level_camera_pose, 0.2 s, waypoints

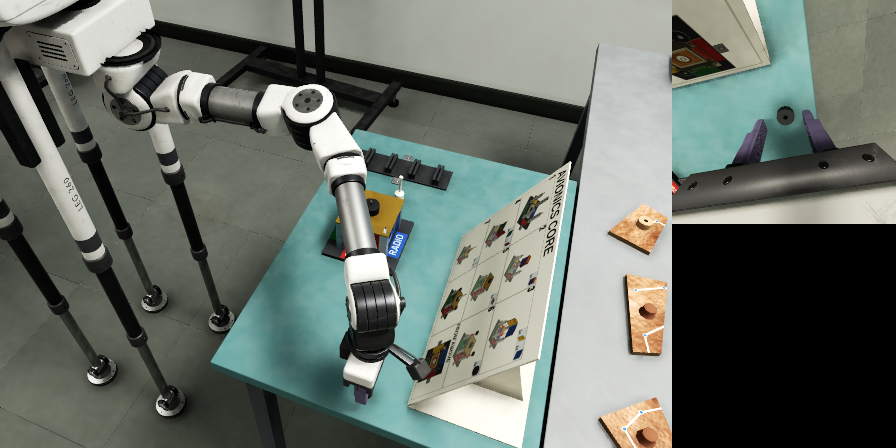R 48 845 427, 0 100 0, -37 0 -93, 51. Base. Camera 884, 0 73 69, 100 1 0
R512711357500600500463500407051 B500500500

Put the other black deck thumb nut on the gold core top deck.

hold
